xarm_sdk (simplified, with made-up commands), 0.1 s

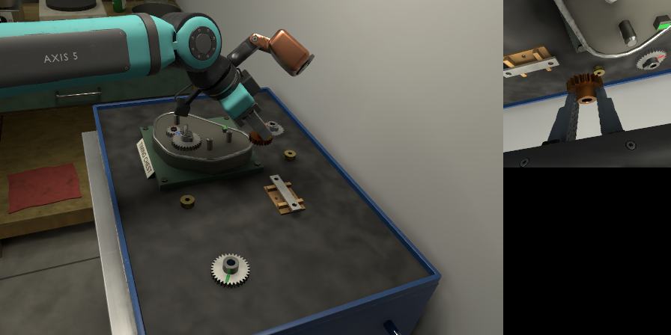R 712 -16 1064, 61 -17 -78, 27 96 0, 23. Camera 271 -518 1467, 52 61 -60, 80 -60 8
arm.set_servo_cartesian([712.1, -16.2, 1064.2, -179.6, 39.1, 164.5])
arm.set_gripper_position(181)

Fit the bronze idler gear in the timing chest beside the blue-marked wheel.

arm.set_servo_cartesian([660.8, 23.3, 1074.3, -180.3, 39.2, 159.6])
arm.set_gripper_position(0)
